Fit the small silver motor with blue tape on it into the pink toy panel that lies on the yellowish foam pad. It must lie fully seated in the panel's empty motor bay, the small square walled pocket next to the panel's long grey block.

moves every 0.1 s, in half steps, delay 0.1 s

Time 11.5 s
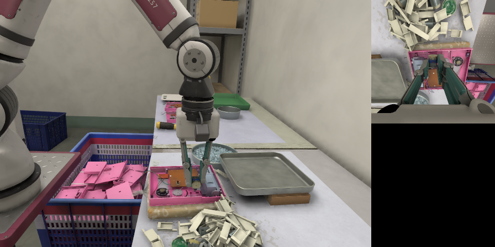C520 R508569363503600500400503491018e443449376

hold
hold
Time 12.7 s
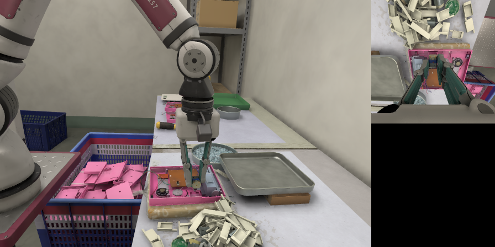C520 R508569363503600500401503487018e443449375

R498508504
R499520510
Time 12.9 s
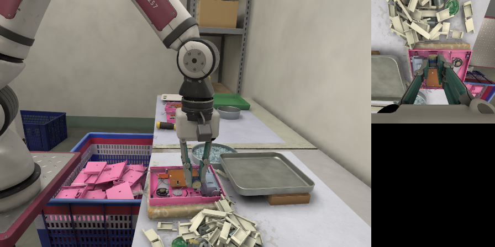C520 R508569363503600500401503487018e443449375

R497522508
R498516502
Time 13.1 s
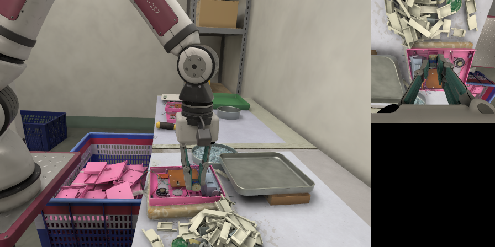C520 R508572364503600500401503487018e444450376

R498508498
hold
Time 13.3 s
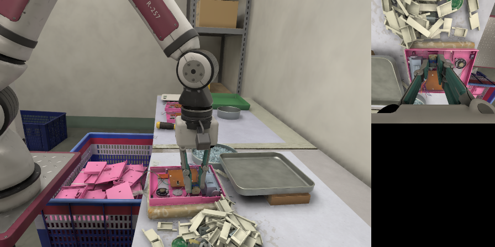C520 R508574364503600500401503488018e446451377

hold
hold
hold
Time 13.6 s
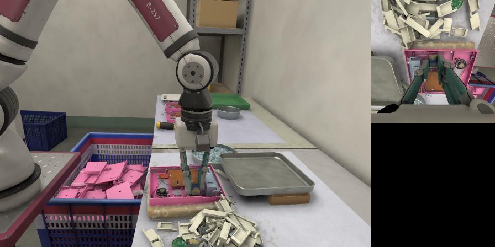C520 R508574364503600500401503487018e446451376

R500496500502502500500
R500498498
R500502498500502500500
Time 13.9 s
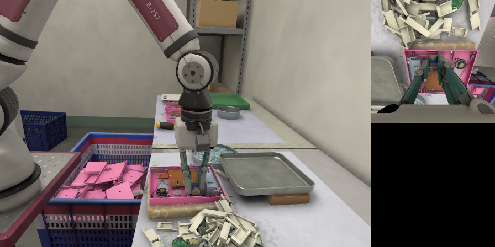C520 R508574364503600501401503488018e446451376

R500504498
R500502498
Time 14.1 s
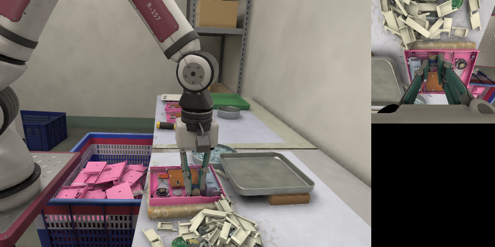C520 R508575364503600501401503489018e446451376

R498502498
R498502500
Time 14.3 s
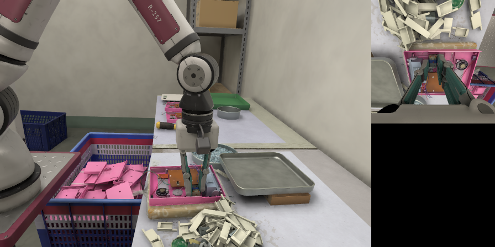C520 R508576364503600500401503489018e447451376

R498502500
hold
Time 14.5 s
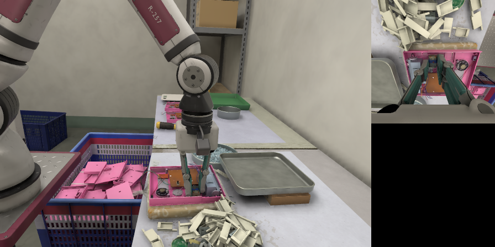C520 R508576364503600500401503489018e448452376

hold
hold
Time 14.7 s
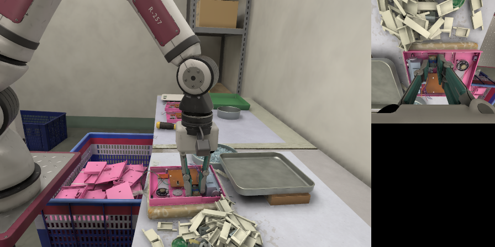C520 R508576364503600500401503489018e448452376

R498496498500500500510
R498496498500500500504
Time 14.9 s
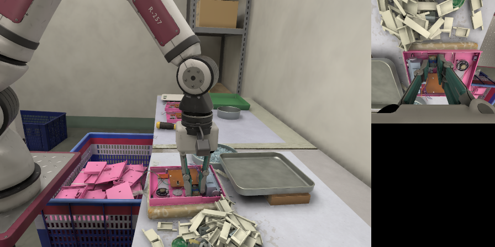C520 R508576364503600500401503489018e448452376

R498494500
R496478500
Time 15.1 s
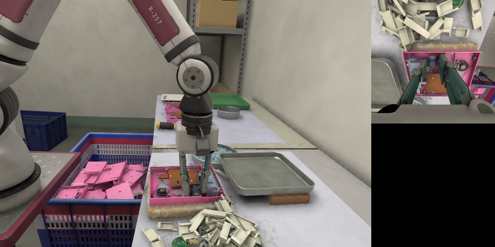C520 R508576364503600500401503489027e448452376

R494460499498498498500
R496450496482490498500
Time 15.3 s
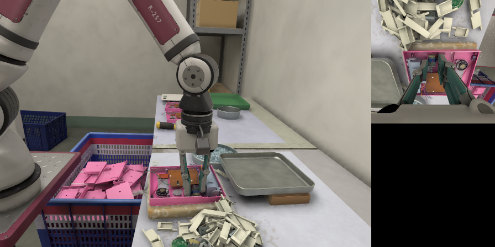C520 R508574364503600500401503489022e444450376

R496448496464482498511
R500450496451476493500
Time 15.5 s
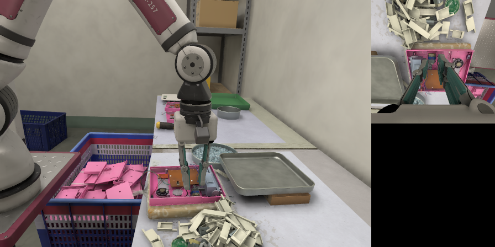C520 R507570364504600495401503485022e442449378

R502450496442472488534e450494558
R502450496440470482500e451496551
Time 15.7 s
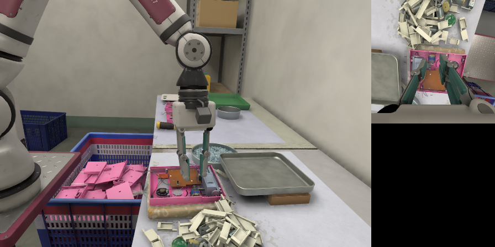C520 R507563363509596473404502474037e434448386

R502450496440470480500e452500555
R502466500460480486500e472502537
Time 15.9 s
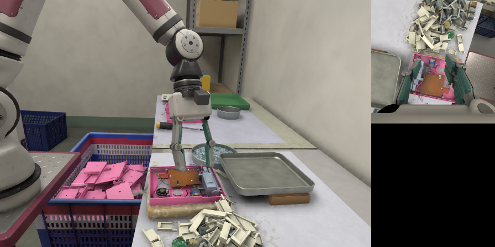C520 R508558362520586454407502463057e428447391

R502486500485492494500e494500505
R500494498496498498500e505496487
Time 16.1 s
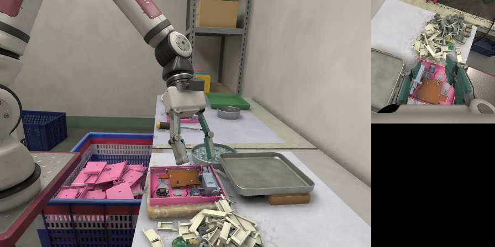C520 R508555363526580447409501458057e428447392

R498488498490494497515e498498496
R500472498472484487500e480502522
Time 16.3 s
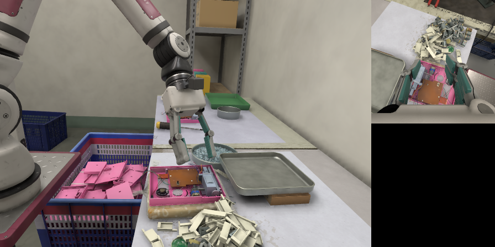C520 R508555362528579445410501456057e427447391

R500464498464480482500
R500466500470484483500
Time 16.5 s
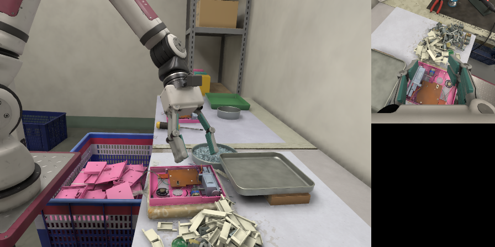C520 R508552362536570438413501450072e424447395

R500476500481490488500
R500488498491496495500
